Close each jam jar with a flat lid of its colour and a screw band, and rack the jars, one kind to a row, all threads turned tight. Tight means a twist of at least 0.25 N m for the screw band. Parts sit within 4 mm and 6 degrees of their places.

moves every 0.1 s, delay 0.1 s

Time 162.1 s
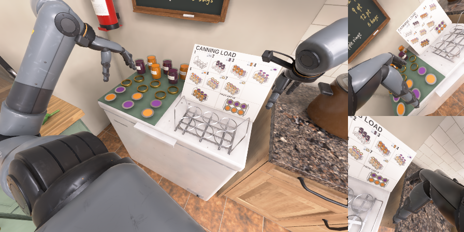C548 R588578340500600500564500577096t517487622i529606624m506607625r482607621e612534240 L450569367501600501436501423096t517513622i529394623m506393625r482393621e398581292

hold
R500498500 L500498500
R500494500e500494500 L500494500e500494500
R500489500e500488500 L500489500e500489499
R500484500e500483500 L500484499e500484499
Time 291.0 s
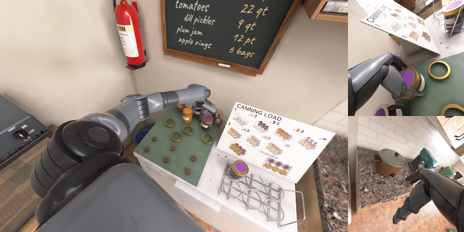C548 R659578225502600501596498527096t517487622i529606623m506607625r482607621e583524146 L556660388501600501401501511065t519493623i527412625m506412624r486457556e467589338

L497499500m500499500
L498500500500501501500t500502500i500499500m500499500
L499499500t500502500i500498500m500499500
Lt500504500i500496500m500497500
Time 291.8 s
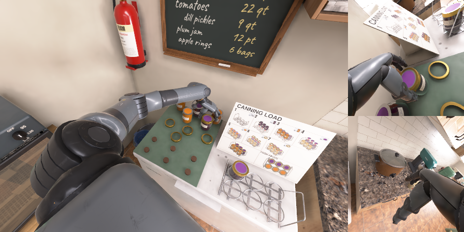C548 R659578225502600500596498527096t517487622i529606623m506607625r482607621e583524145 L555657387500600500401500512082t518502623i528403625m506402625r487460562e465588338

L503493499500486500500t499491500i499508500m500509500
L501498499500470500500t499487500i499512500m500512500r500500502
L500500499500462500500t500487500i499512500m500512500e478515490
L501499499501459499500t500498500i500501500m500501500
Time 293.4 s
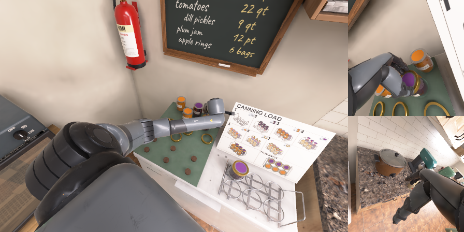C548 R659577225503600501596497527096t517487622i529606623m506607625r482607621e583524146 L557657388501600501491502400047t516485623i526421625m506422623r487460567e473607325

L498521499499505501500m500498502
L498521500498512501500m500498502
L498521500498517501500t501501501
L498521499498520501500t501501501m500497503
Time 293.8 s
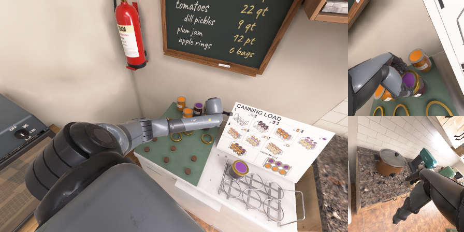C548 R659578225502600501596497527096t517487622i529606623m506607625r482607621e583524147 L557657389501600502476502403048t517486623i526421625m506423623r487460567e469606326

L497522499498521501500m500495503e483496505
L497522499499521501500t499500501
L497522499499516501500t497500501m500494503
Lt495500501m500493503
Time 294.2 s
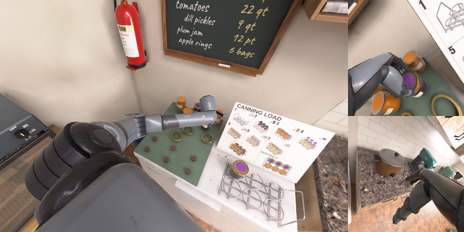C548 R659578225502600501596497527096t517487622i529606623m506607625r482607621e583524147 L558657389501600502451502413048t522486624i526421625m506423624r487460567e463603329

Lt493500501m500493503
Lm500492503
Lt492501500
L496518501t491501500m500491503
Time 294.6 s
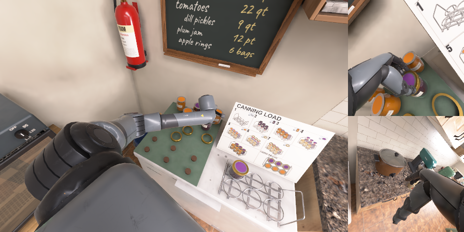C548 R659578225502600501596497527096t517487622i529606623m506607625r482607621e583524147 L558657389501600501450502413047t521485624i526421625m506423624r487460567e463603329

L496511501t491501500
L497503501t492501499
L498496501t497501499m500491502
L498495502499498501500t499507499i501494500m500486501
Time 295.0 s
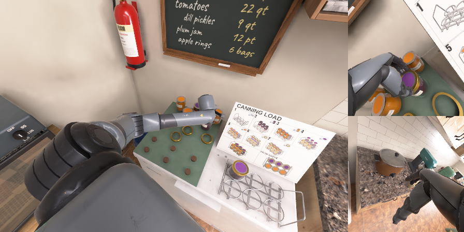C548 R659577225502600500596498527096t517487622i529606623m506607625r482607621e583524145 L556655387500600501450501413052t511486624i527421625m506414627r487460567e461603327

L500496501499494501500t504512500i501489500m500487499
L501498499500491500500t505514500i501486500m500491498
L500500499500490500500i501490500m500497498
L499501499500490500500
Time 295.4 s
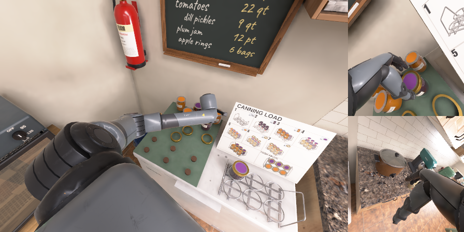C548 R659577225502600500596498527096t517487622i529606623m506607625r482607621e583524145 L556655387500600500460500408078t516500624i528407625m506404625r487460567e463604327

L500500501500490500500t501502500
L500501501500493500500
L500500500
hold
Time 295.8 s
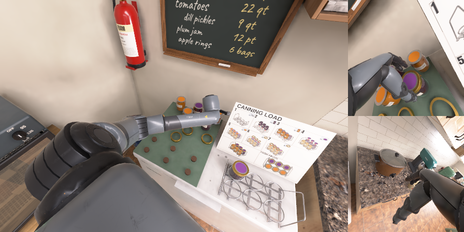C548 R659578225502600500596498527096t517487622i529606623m506607625r482607621e583524145 L556655387500600500470500405080t516502624i528406625m506405625r487460567e465605326

hold
L499503500
L498507500
L499510500
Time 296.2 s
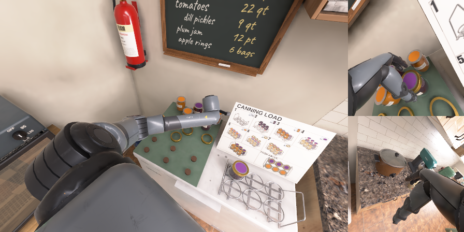C548 R659578225502600500596498527096t517487622i529606623m506607625r482607621e583524145 L556656387500600500470500405080t516502624i528406625m506405625r487460567e465605326

L500510500
L500509500
L500508500t500497500i500502500m500503500
L500505500t500495500i500504500m500505500
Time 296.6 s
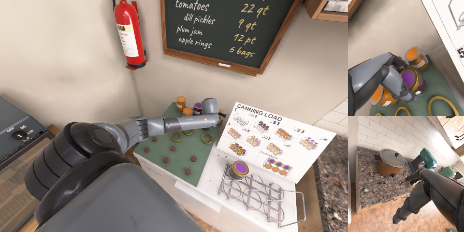C548 R659578225502600500596498527096t517487622i529606623m506607625r482607621e583524145 L556660387500600500470500405079t517501624i528406625m506405625r487460567e466606325

Lm500505500
Lt500496500i500504500m500505500
Lt500496500i500504500m500505500
Lt500496500i500504500m500501500
Lt500499500i500499500
Lt501488500i500505500m500506499r500500499
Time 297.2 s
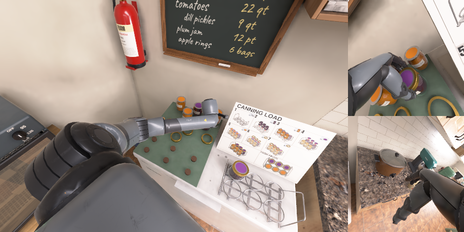C548 R659578225502600500596498527096t517487622i529606623m506607625r482607621e583524145 L556661387500600500470500405069t517495624i527410625m506410625r487460567e466606325

Lt501475498i499512500m500513498r500500497
Lt502466495i499517499m500518497
Lr500500497
Lt503466495i499518499m500519497r500500497
Lr500500497
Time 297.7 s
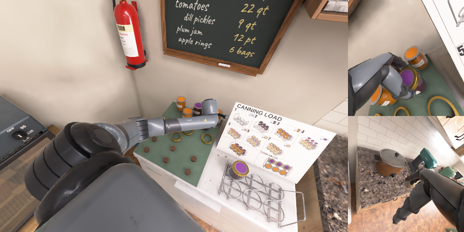C548 R659578225502600500596498527096t517487622i529606623m506607625r482607621e583524145 L556661387500600500470500405064t516493624i527412625m506411624r487460563e466606325

L500498500r500500497
L500492500
L500482500t503466494r500499497e497494506
L500466501e496490509
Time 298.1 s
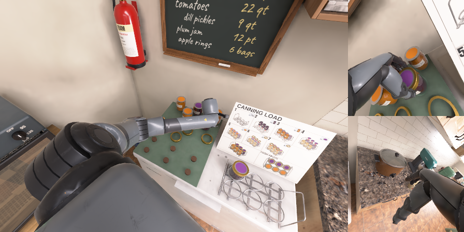C548 R659578225502600500596498527096t517487622i529606623m506607625r482607621e582524145 L556658387500600500470500405064t516493624i527413625m506412624r487459559e465605325

L500452500500500500500e496489510
L500445499r500499498e498488511
L502444498e500486512
L504444494500502500500e502485512
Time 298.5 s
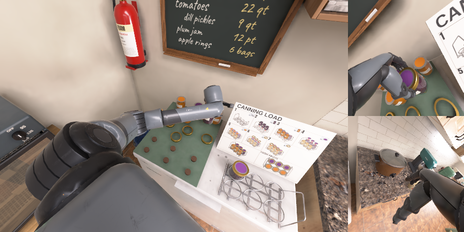C548 R659578225502600500596498527096t517487622i529606623m506607625r482607621e583524145 L556636387500600500470500405064t516493624i527413625m506412624r487458557e464600330

L506446489500504500500
L511450480499506500500
L516457471499509500500
L520468462500512500500
